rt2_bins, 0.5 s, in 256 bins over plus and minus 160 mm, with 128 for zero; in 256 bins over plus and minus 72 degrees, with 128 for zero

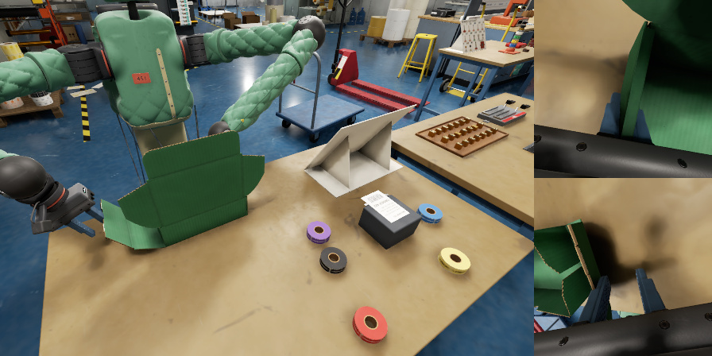R 771 -292 80, 0 37 -93, 2 -93 -37, 35. L 780 96 21, 39 1 -92, 1 -100 0, 9. Base. Camera 1384 -136 611, -68 39 -62, 49 87 1

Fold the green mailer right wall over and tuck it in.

0 126 199 140 155 129 128 93 128 128 128 128 128 128 238 128 128 128
